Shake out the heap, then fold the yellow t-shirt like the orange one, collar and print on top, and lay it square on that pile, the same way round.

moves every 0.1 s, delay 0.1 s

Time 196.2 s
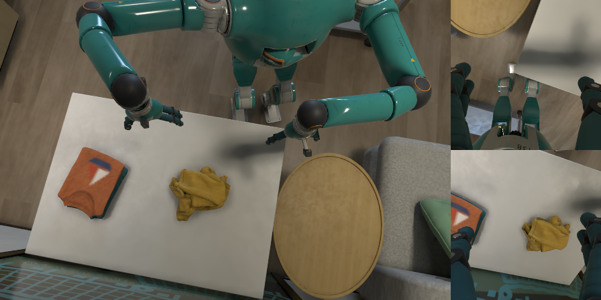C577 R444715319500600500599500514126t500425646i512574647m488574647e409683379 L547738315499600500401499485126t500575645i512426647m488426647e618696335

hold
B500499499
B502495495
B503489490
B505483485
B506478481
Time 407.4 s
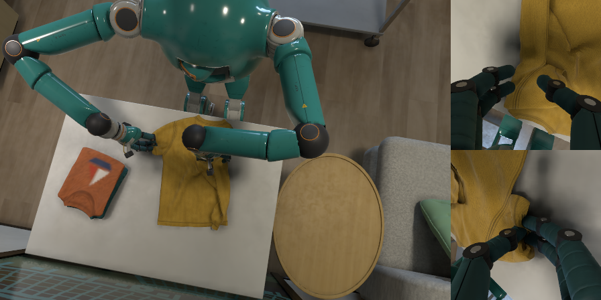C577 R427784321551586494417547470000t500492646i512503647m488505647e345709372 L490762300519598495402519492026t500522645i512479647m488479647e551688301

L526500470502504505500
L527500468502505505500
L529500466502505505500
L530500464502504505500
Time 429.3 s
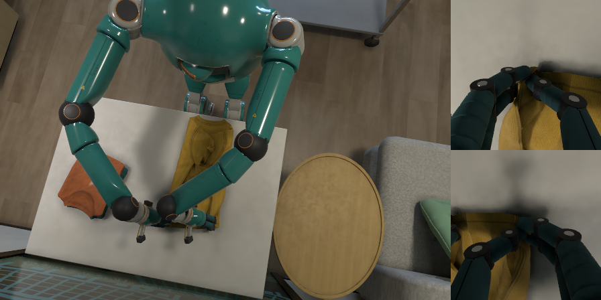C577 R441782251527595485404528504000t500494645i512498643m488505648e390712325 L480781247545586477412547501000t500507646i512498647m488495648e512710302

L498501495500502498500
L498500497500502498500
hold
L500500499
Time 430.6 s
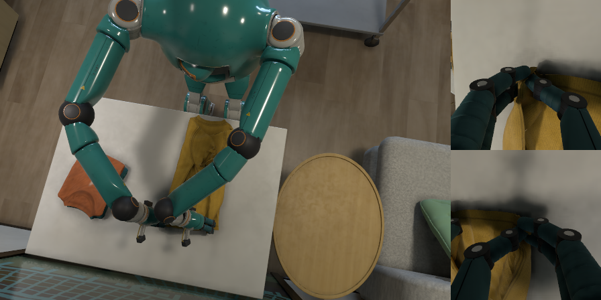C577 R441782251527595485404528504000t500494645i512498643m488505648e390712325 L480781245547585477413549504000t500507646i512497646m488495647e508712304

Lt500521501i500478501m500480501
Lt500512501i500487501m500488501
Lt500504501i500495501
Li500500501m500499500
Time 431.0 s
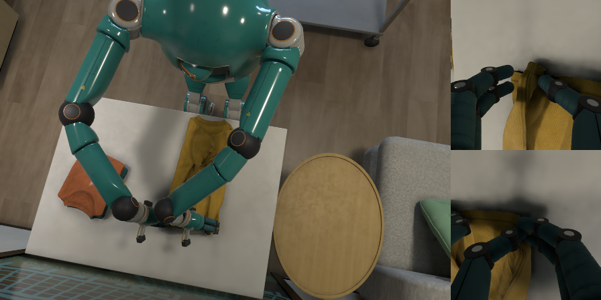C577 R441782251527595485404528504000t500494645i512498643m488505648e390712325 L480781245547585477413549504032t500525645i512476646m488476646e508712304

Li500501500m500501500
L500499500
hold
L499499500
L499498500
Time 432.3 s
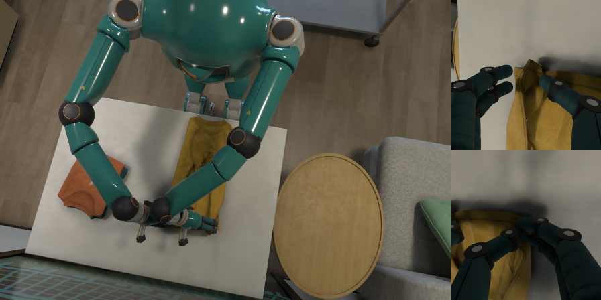C577 R441782251527595485404528504000t500494645i512498643m488505648e390712325 L478777245547585477413549504032t500525646i512476647m488476646e507710304

hold
L500499500501501502500t500497500i500502500m500501500
L501497501501502504500t500491498i500506499m500506499
L503495500502503507500t500497499i500502500m500502500
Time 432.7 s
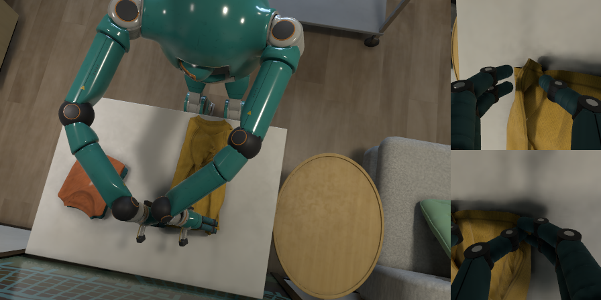C577 R441782251527595485404528504000t500494645i512498643m488505648e390712325 L478776245545586477412548505030t500524646i512477647m488477646e508709304

R500500500 L503494500504505509500t500491497i500507498m500507498
L504494499504506510500t500502501i500499501m500499501
L505495500504506511500i500499501m500499501
L506496500505506512500
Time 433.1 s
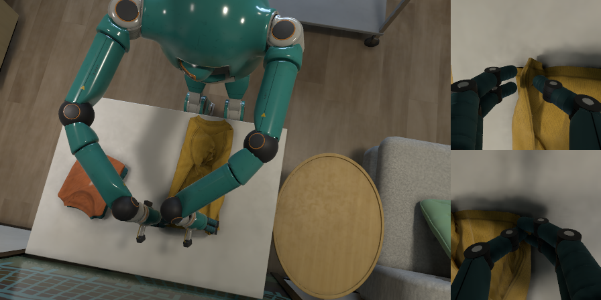C577 R441782251527595485404528504000t500494645i512498643m488505648e390712325 L479774245532592478407535514021t500518644i512481646m488481646e519705300

L506496500505507512500i500499500m500499500
L506496500504507512500t500501500
L506497500504506511500
L507498500504506511500
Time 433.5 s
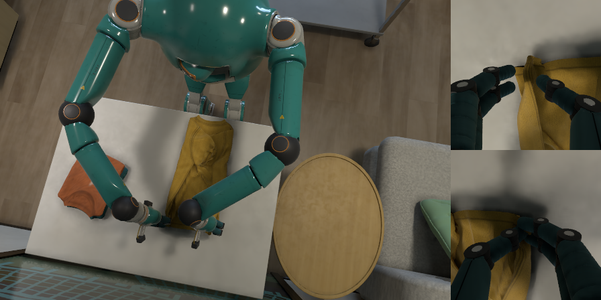C577 R441782251527595485404528504000t500494645i512498643m488505648e390712325 L481772245513597481405518525025t500522645i512479647m488479647e532703298

L506499500504506510500
L505499500503504508500
L503500500502503505500
hold
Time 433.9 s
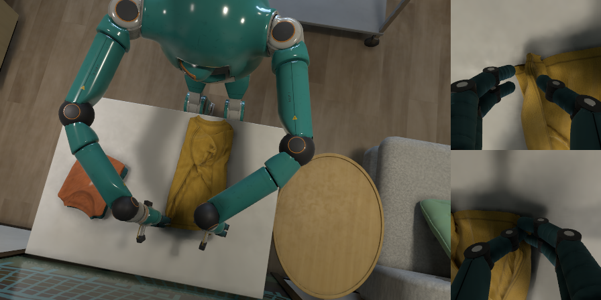C577 R441782251527595485404528504000t500494645i512498643m488505648e390712325 L483772245499599486405504532026t500522645i512479647m488479647e542703298

hold
L500500500
hold
Lt500502500i500498500m500498500
L500503500501499501500
L499506500501497501500
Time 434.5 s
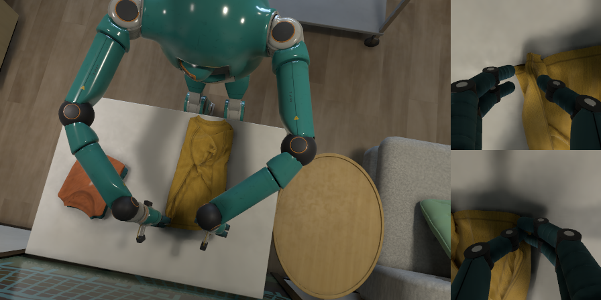C577 R441782251527595485404528504000t500494645i512498643m488505648e390712325 L483772245498599486406503533027t500523645i512478647m488478647e544704298

L498510500501496500500
L497512500501495500500
L497513501502495500500
L497512501502495500500
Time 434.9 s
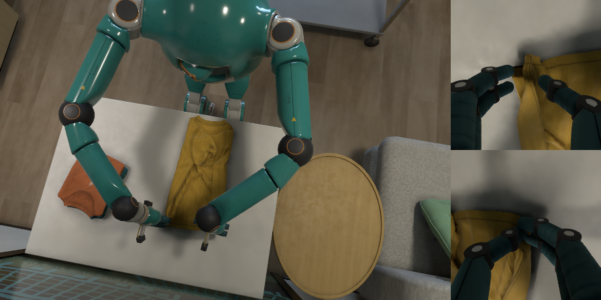C577 R441782251527595485404528504000t500494645i512498643m488505648e390712325 L482776246498599488404501527029t500524645i512477647m488477647e542706298

L498509500501496500500
L499507500500497500500
L500504500500498500500
hold
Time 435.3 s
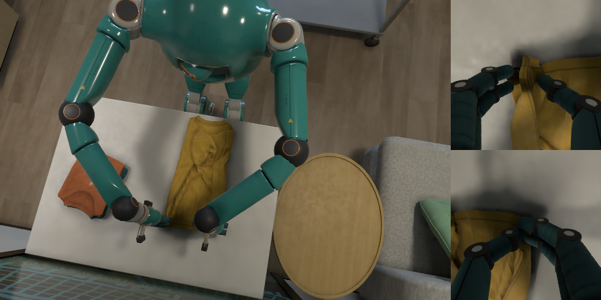C577 R441782251527595485404528504000t500494645i512498643m488505648e390712325 L482780246499599489402501522029t500524645i512477647m488477647e540708298

hold
Lt500496500i500504500m500504500
Lt500495500i500505500m500505500
Lt500495500i500505500m500505500
Lt500495500i500505500m500505500
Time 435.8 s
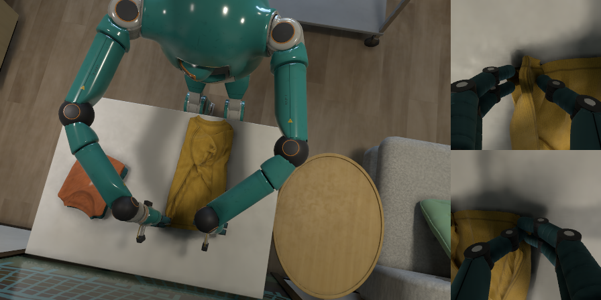C577 R441782251527595485404528504000t500494645i512498643m488505648e390712325 L482780246499599490402501522024t500521645i512480647m488480647e540709298

Lt500495500i500505500m500505500
Lt500495500i500505500m500505500
Lt500495500i500505500m500505500
Lt500495500i500505500m500505500
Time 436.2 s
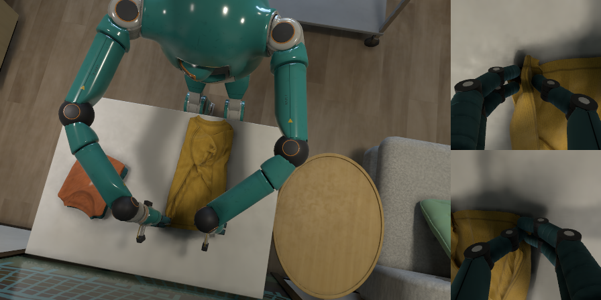C577 R441782251527595485404528504000t500494645i512498643m488505648e390712325 L482780246499599490402501522012t500515645i512486647m488486647e540709298

Lt500495500i500505500m500505500
Lt500495500i500506500m500505500
Lt500495500i500506500m500505500
Lt500495500i500506500m500505500
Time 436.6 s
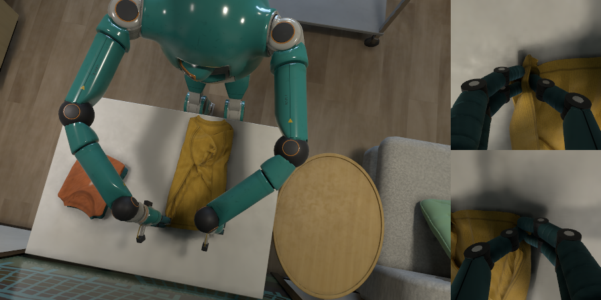C577 R441782251527595485404528504000t500494645i512498643m488505648e390712325 L482780246499599490402501522001t500509645i512491647m488491647e540709298

Lt500494500i500506500m500506500
Lt500498499i500507499m500507499
Lt500492497i500508497m500508497
Lt500478488i500518491m500517491
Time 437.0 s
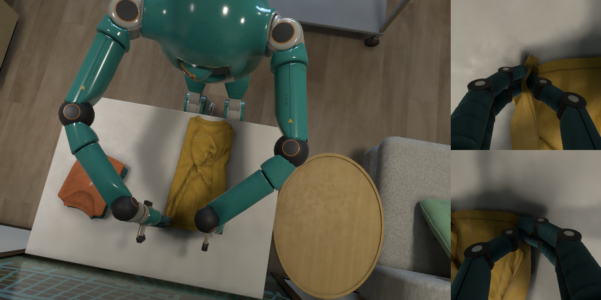C577 R441782251527595485404528504000t500494645i512498643m488505648e390712325 L482780246499599490402501522000t500508647i512494649m488493648e540709298

Lt500468480i500525485m500525486
Lt500466477i500528483m500527484
hold
Li500527484
hold
L500501499
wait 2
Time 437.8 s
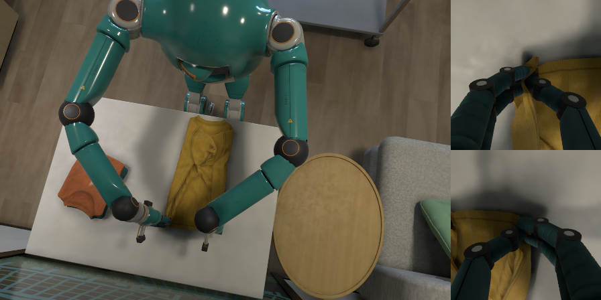C577 R441782251527595485404528504000t500494645i512498643m488505648e390712325 L482780245499599490402501522000t500506646i512496647m488495647e540709298

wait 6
L500500499
hold
L500501500
hold
hold
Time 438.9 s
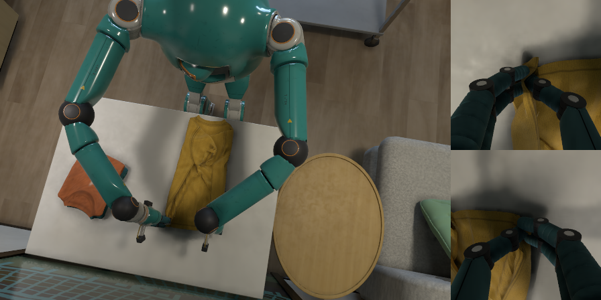C577 R441782251527595485404528504000t500494645i512498643m488505648e390712325 L482780245499599490402501522000t500506646i512496647m488495647e539709298

hold
L500498500500500499500
L500495501499499498500
L500492502498498496500
L500491502497497494500
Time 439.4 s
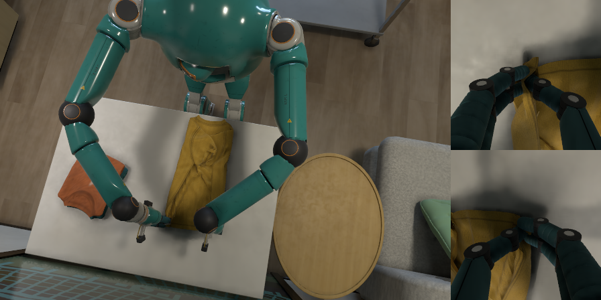C577 R441782251527595485404528504000t500494645i512498643m488505648e390712325 L482779245500599489402502521000t500506646i512496647m488495647e539708298

L500490502497497493500
L500490503498497493500
L499490503498498493500
L500490503497498493500
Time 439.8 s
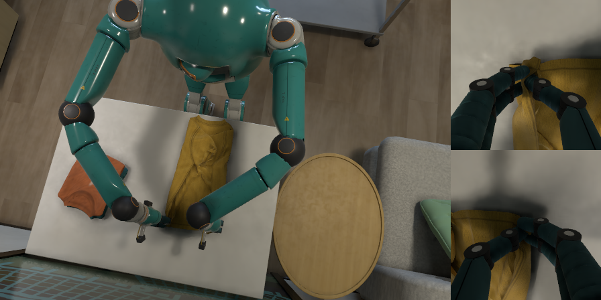C577 R441782251527595485404528504000t500494645i512498643m488505648e390712325 L482775246510598486402512517000t500506646i512496647m488495647e536705298

L501492502498498495500
L500495501499498497500
L500498501500499498500
hold
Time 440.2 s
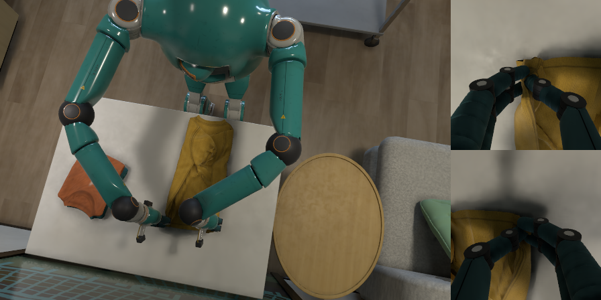C577 R441782251527595485404528504000t500494645i512498643m488505648e390712325 L482772247518597483403520513000t500506646i512496647m488495647e533702298

hold
hold
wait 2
R500500500500500499500 L498500500499500499500
L496501501499500498500
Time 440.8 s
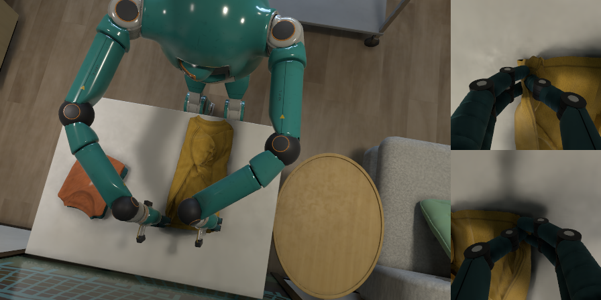C577 R441782251527595485404528504000t500494645i512498643m488505648e390712325 L482772247518597483403521513000t500506646i512496647m488495647e533702298

R499500500500500498500 L494502501498499496500
L492503501497499494500
R499500500500499498500 L490505502497499492500
R500500500499499497500 L490506502497498492500
